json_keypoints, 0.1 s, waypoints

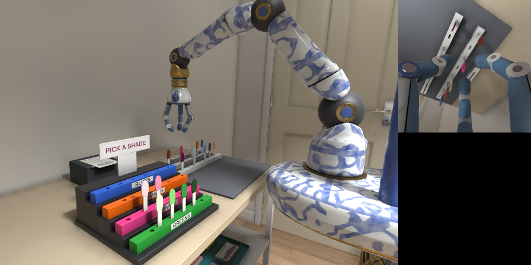R 573 56 180, 0 1 -100, 100 -1 0, 35, tips 0 -26 147, 22 13 146, -22 13 146. Base. Camera 28 758 325, 53 -83 -18, -84 -55 3
{"arm": {"points": [573.4, 55.2, 299.8, 545.8, 56.6, 179.8, 601.1, 56.2, 179.8], "thumb": [0.0, -26.0, 146.6], "index": [21.8, 12.6, 146.1], "middle": [-22.1, 13.3, 146.4]}, "base": [0.0, 0.0, 0.000]}

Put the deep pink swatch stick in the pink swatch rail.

{"arm": {"points": [605.8, 0.1, 250.0, 579.3, 1.0, 129.8, 634.3, 1.5, 130.3], "thumb": [0.0, -25.7, 146.2], "index": [22.0, 12.5, 146.1], "middle": [-22.4, 13.3, 146.5]}, "base": [0.8, -0.1, 0.000]}
